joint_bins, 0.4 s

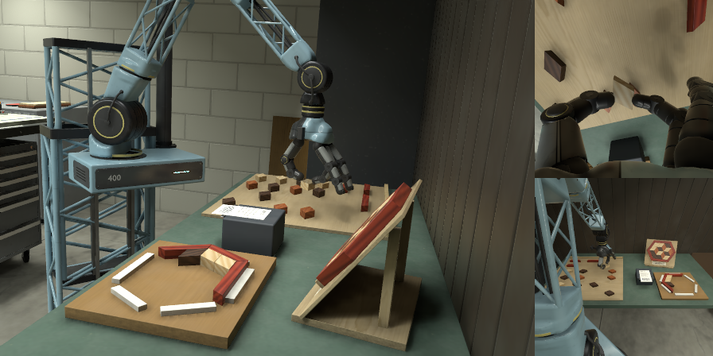R joints -45 21 -9 115 5 44 15, 514 350 93, 1 1 -100, 95 32 1, 26, tips 0 -26 158, 30 108 169, 0 23 160, -30 109 168. Torso joints 454. Base. Camera 1388 -508 361, -76 62 -21, 62 78 6

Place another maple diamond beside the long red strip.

164 124 125 126 127 134 73 19 128 128 128 128 128 128 128 128 128 128 127 129 128 128 128 128
